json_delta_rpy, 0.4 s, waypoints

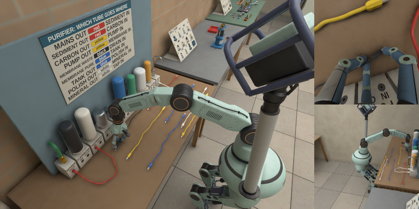R 598 266 818, -2 15 -99, 72 69 9, 31, tips 0 -8 146, 44 26 148, -9 5 147. Base. Camera 48 754 1766, 37 -63 -68, -86 -51 0

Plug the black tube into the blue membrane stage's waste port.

{"arm": {"position": {"x": -0.1, "y": -2.3, "z": 11.5}, "rotation": {"roll": 20.2, "pitch": -1.6, "yaw": 1.8}, "grip": 0.11, "thumb": {"thumb_x": 0.0, "thumb_y": 1.5, "thumb_z": -0.3}, "index": {"index_x": 1.2, "index_y": 0.6, "index_z": -0.6}, "middle": {"middle_x": 4.3, "middle_y": -2.0, "middle_z": -1.9}}, "base": {"forward": 0.1, "left": 0.1, "turn_left": 0.0}}
